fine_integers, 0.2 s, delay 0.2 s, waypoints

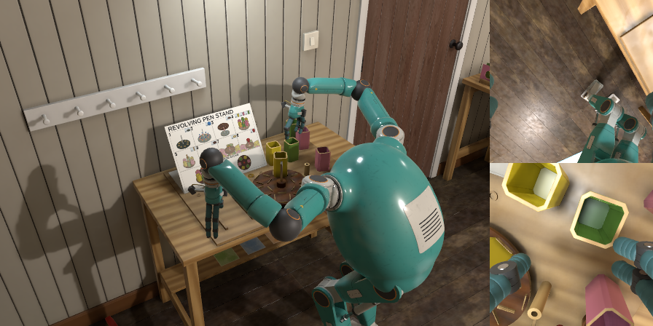R 515 -127 954, 8 8 -99, 12 -99 -7, 71, tips 0 -45 145, 12 44 147, -12 44 147. L 262 548 1009, 0 0 -100, 61 -79 0, 126, tips 0 75 145, 12 -74 147, -12 -74 147. Base. Camera -673 1273 1998, 61 -57 -55, -69 -72 -3
51540,-12704,95360,-30559,-1786,-1367,7121,0,-4463,14537,1151,4366,14661,-1152,4369,14680,26155,54811,100907,29720,10096,65,12610,0,7514,14544,1152,-7403,14656,-1151,-7403,14656,0,0,0

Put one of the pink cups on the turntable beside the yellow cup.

56993,-26200,93594,-30284,8024,83,7160,0,-4491,14537,1151,4227,14658,-1151,4232,14676,26213,54834,100887,29727,10099,61,12610,0,7514,14544,1152,-7403,14656,-1152,-7403,14656,1,-46,3
